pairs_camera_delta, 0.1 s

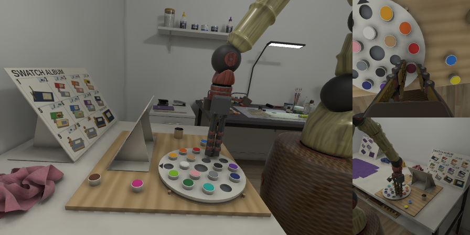R 119 99 557, -9 96 28, 7 -28 96, 26. Base. Camera 299, 8 -96 -28

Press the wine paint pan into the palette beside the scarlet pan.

position x=-1 y=+8 z=+3 grip=-9 | base forward=+0 left=+0 turn_left=+0.0
